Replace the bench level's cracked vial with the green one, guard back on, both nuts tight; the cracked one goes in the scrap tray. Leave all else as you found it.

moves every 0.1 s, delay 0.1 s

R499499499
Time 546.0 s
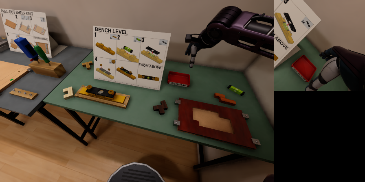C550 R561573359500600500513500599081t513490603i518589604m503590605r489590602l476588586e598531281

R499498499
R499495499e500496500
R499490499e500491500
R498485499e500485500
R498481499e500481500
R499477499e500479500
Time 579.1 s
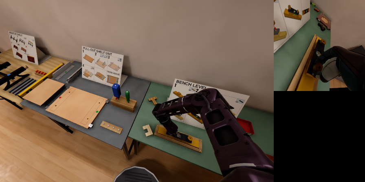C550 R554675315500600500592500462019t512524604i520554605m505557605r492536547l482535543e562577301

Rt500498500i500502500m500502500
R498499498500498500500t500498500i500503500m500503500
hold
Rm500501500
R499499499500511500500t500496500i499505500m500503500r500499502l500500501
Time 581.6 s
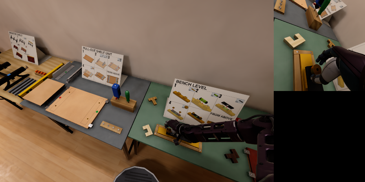C550 R553675316499600501477499597034t512515604i520562605m505562606r492533556l482533550e599580275

R500500497499564499500
R498499499500558499500t500505500i500495500m500494500e478529505
R497499499500547499500
R496500499500537499500i500495500m500494500e479511515
R496500499500532500500t500504500i500495500m500495500e471489537
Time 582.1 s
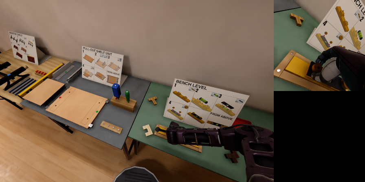C550 R554675315500600500558501582025t512520604i520558605m505557606r492533556l482533550e593591275

R498499500500526499500t501504499i500498499m500497499r500500499e469477544
R499498501500515498500t501512497i499494498m500493497r500500498l500500499
Rt502520493i499491497m500490495r500500497l501500498
Rt502519494i499493498m500491496
Rt502514496i499494499m500492497r500500497l501500498
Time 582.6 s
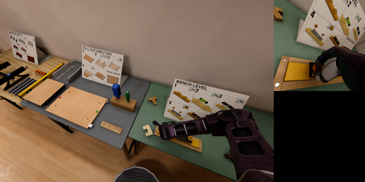C550 R553675315500600500579500561020t513523604i520555605m506556605r492533553l482533548e583586287

R499498500500497500500m499492497l500500498
R499499500500477500500t501516495i499493498m499491496r500500498
R499499500500454501500t501514496i499494498m499492497r500500498l500500498e527493482
R499499499500440501500t501516495i499494498r500500498e540495466
R499498499500435500500t501518495i499493498m500491497r500500498l500501498e541496460
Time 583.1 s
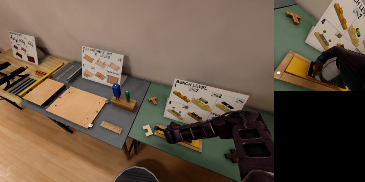C550 R553675315500600499550501587020t513522604i520554605m505555605r492533551l482533546e587585285

R499498500501434500500t501520494i499492498r500501498e530485476
R499498501501435500500t501521493i499491498m500490496
R499498501501435500500t500521493l500501499
R499498501500435500500r500501499
R499498501500435500500
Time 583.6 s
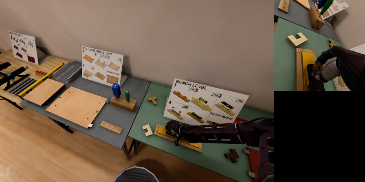C550 R553675315501600500436500576019t514522604i520554605m505555605r492534548l482535543e600577276

R499499501500435500500t500520493i499493497m500491496e492506506
R499499501500435500500
R499499501499435500500t499519494i499494498m500492497r499501499
R498499501499435500500t499520493i499492498m500491496
R498499501500435500500
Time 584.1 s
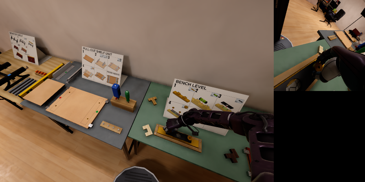C550 R553675315500600500403500476019t514523604i520555605m505555605r491535547l482535543e591581283

R498499501500435500500
R498498500500435499500
R497498500500435499500
R497499500500435499500
R497499500499435499500
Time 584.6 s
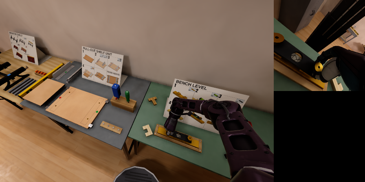C550 R553675315500600501467501405019t513523604i520555605m505556605r491536547l482535543e575584293

R497498500499435499500
R498498500500435499500e477486515
R498499499500434500500e486485511
R498499498500435500500e494489507
R498499499500438500500m499488495r500501500e500493503
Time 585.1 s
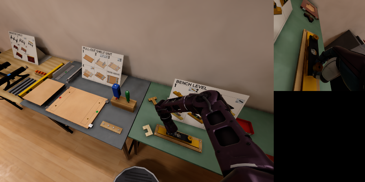C550 R554675315500600500571500429019t511524604i520554605m506556605r491536547l482535543e563579300

R498498499500458499500
R498496499500481499500
hold
Rt501514496i499494498m500491497l500500499
Rt501513496i499495498
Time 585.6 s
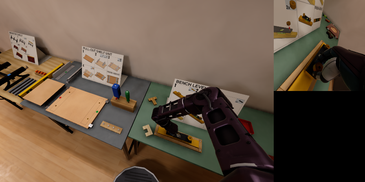C550 R553674315500600500596500471019t511524604i520554605m505556605r491536547l482535543e563576302

hold
hold
hold
R499495499
R499492499500504500500
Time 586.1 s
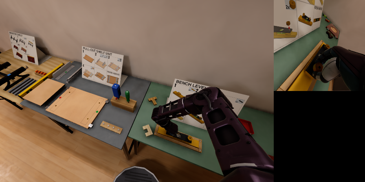C550 R553674315500600500596500470020t511523604i520555605m505556606r491536547l481535542e563577302

R499492499500525500500
R499494499500548500500
R499495499500562500500t503515496i499494499e508509495
R499495500500564500500t503517495i499493498m500490496e510506494
R498495500500565500500t503519494i499492498m500489496e516506491
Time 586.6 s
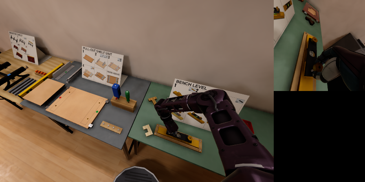C550 R553670315501600500548500412020t512523604i520555605m505556606r491536547l481535542e566578300

R498496501500565501500t502520493i498491497m500488495e522507488
R491497508501563500500
R484499518501561500500
R478499524500560500500
R477500526500559500500
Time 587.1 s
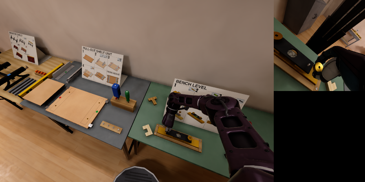C550 R548669321501600500445500416019t512524604i520555605m506556605r491536547l481535542e573582295

R477500526501559500500
R478500525501559500500
R478501525501559500500
R477504525501560500500
R478510523502560500500
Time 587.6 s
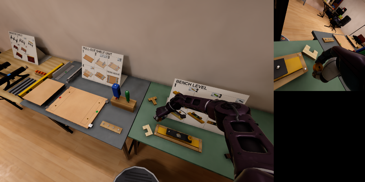C550 R538670333501600499400501493019t512524604i520555605m506556605r491536547l481535542e578583292

R480516520502559500500
R483523515501559501500
R486527511502560501500e463495521
R493526507502559500500e464505514
R499524502501556498500e474518502
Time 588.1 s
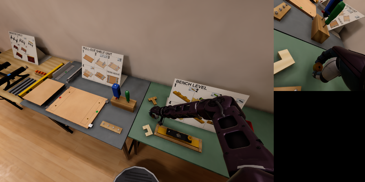C550 R530680342498600499443500582019t512524604i520555605m506556605r491536547l481535542e572581296

R502519497500538498500e486522495
R501514496500518498500t502515495i499493498m499491496e493517494
R499508498t501505499i500498500m500497499e498511495
R498505499t500499500i500501500m500501500e500508496
Rt500497500i500503500m500503500e501504497
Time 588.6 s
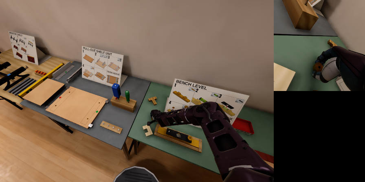C550 R531688342500600500485500599021t512522604i520555605m506557605r491536547l481535542e565589295

Rt500495500i500505500m500505500
Rt500493500i500508500m500507500r500498502l501498502
Ri500506500r500499503l501498504
Rt500497500m500503500r500498505l500499503
R499494499500502500500t501496500i500504500m500503499r500499503l500500505
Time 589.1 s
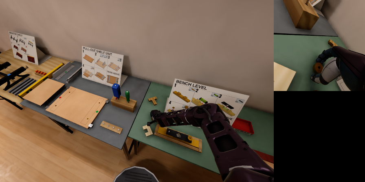C550 R531688342500600500485500599036t512515604i520563605m506564606r491535550l482533545e565590294

R499484499500505500500r500498503e510491501
R501469498500510499500m500502500r500499503e520485500
R505455494500515499500e532482495
R516453486500518500500l500500501e539482489
R530462476500520500500r500500501
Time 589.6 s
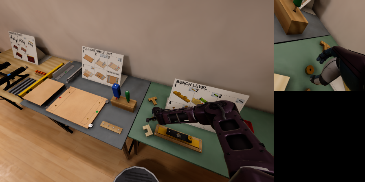C550 R533674341500600500501500600042t513512604i520566605m506567605r492533554l482533549e573584294

R542476468500521500500r500501501
R547490463500521500500
R549498461500521500500e535497470
R549500461500521500500e531496470
R549500461500520500500e530495468
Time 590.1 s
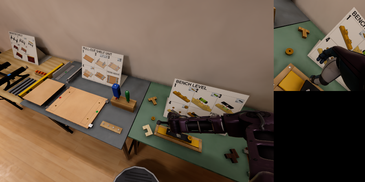C550 R554666325500600501536500593042t513512604i520566605m506567605r492534555l482533550e593580282

R550500461499520500500e529496464
R547500464499521499500e524496467
R540500468500521499500e518496473
R530500476500521499500
R521500483500521500500
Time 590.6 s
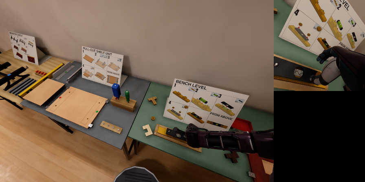C550 R577666307500600501566500575042t513512604i520566605m506567605r492534555l482533550e605578267

R512500490500516500500
R504500496500508500500
hold
hold
R500510500
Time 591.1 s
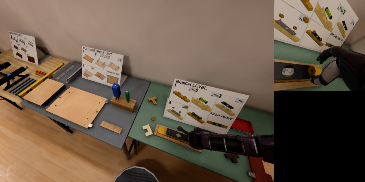C550 R582666304500600500579500562042t513512604i520566605m506567605r492534555l482533550e607578263

R500520500t500506500i500497500m499497499l501500500
R499521501t500505500i500495500m500495500
R499516501t500512500i500488500m500488500
R499510500t500503500i500496500m500496500e495504505
R499506499t500510499i499496500m500496499r500500499l500500499e496502505
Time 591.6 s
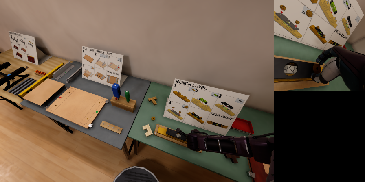C550 R582675304500600500579500562025t513520604i520558605m506558605r492534555l482533550e604583265

R499502500t501517495i499494498m499494497r500500497l500500498e498501502
R499501500t501519494i499492497m499492497
Rt502519494i499492498l501500498
Ri499492498m500493498r500500498l501500498
Rt502519494i499490498m500491498r500500498
R500500501500488499500r500500498l500500498
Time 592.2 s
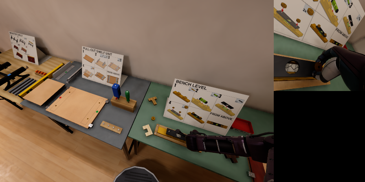C550 R582676304500600500579500562020t513524604i519556605m505557604r492534551l483533546e604583266

R500500501500464500500r500500498l500500498
R500500501500444500500
R499500501500436500500t502521493i499492498m501493497r500500498l500500498e519485470
R499500501500435500500
R499499502501435500500
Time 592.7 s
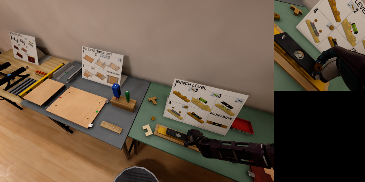C550 R582676304500600500517500599020t513523604i519556605m505555604r492534549l482533544e609578259

R498500502500436500500
R498500501499440499500t501521493m500494498r500501499l500501499
R499500501499441499500
R499500501500439500500
R499500501500437501500
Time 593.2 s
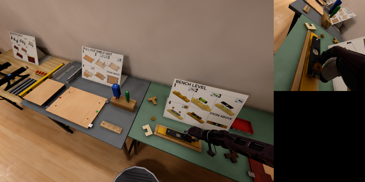C550 R582676304501600500422501563020t514523604i519556605m505555604r492534548l482534543e611579251

R498500501500436501500r499501499l500501500
R498500501500435500500
R498500501499435500500e472507547
R498500500499435500500
R497500500499436499500e470498545
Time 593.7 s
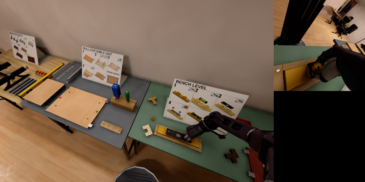C550 R582675304500600500409500459020t514523604i520556605m505556605r491535547l482535543e601587266

R497500500500436499500e471491544
R498500500500435499500
R499500500499435500500e478489528
R499500500499435500500t499519493r500501500
R499500500499434499500
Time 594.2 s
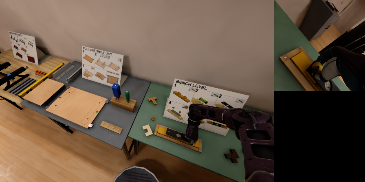C550 R582675304500600500506500400020t514524604i520557605m505557605r491536547l482535543e588581286

R499500499500434499500
R499500499500435499500i499490497m499491497
R499500499499437500500
R499500499499443500500t501512496i499494498m500494498
R499500499500465500500t500503500i500499500m501499500
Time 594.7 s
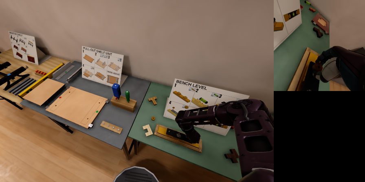C550 R582675304500600500592500460020t512524604i520556605m505556605r491536547l482535543e586575290

Rt500499500i500502500m501502500
Rt500499500i500502500
R499500500500508500500
R499500500500530500500t500498500i500503500m500503500
R500500500500551500500t500497500i500503500m500505500
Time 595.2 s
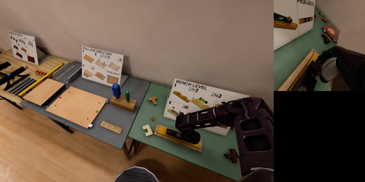C550 R582675304500600500593500464025t512521604i520559605m506559605r491536547l482535543e586575290

R500500500500563500500t500497500m500503500
R499499500500564500500t500497500m500501500r500499501l500499501
R498499499500564500500r500500503l500500502
R499499499500564500500r500499504l500499503
R499500499500564500500t501499500i500501500r500497504l501498505
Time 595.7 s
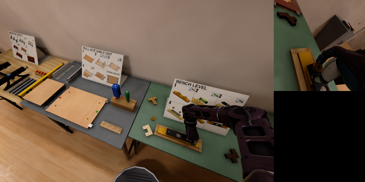C550 R582675304500600500502500400032t512517604i520561605m506562605r491536550l481535545e588583285

R499500499500563500500r500498504
R499500499501564500500l500500502
R499499499501564500500l500500501
R499499499501564500500r500500502l500500501
R499499499501563500500e530491463
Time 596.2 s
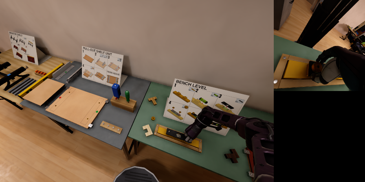C550 R582675304501600500417500444033t513517604i520562605m506562605r491533553l482533548e596585276

R499499499501564500500
R499499498501564500500l501500501
R499499498501565501500
R498499499501564501500
R497499499501564500500
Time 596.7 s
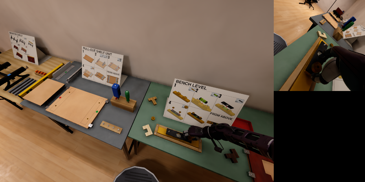C550 R582675304500600499419500559033t513517604i520562605m506562605r491533555l482533550e610579254

R497499499501564500500
R497499499501564500500
R498499499500563500500
R498499498500563499500
R497499498500564499500t500504500i500496500m500496500
